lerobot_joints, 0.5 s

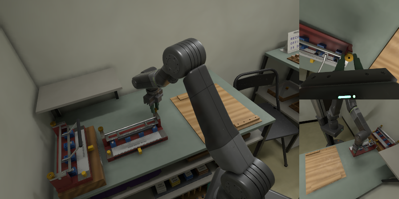R joints 20 47 72 0 61 168, 572 -259 128, -1 0 -100, -14 -99 0, 25. Torso joints 485. Base. Camera 107 386 851, 47 -62 -63, -84 -54 -10
{"j1.pos": 20.3, "j2.pos": 47.4, "j3.pos": 72.2, "j4.pos": -0.1, "j5.pos": 61.1, "j6.pos": 167.5, "grip.pos": 23, "t1.pos": 485.2, "forward.pos": 0.0, "left.pos": 0.0, "turn_left.pos": 0.0}

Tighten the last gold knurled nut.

{"j1.pos": 20.1, "j2.pos": 47.3, "j3.pos": 72.5, "j4.pos": -0.5, "j5.pos": 60.4, "j6.pos": 154.1, "grip.pos": 36, "t1.pos": 485.2, "forward.pos": -0.1, "left.pos": 0.1, "turn_left.pos": 0.0}
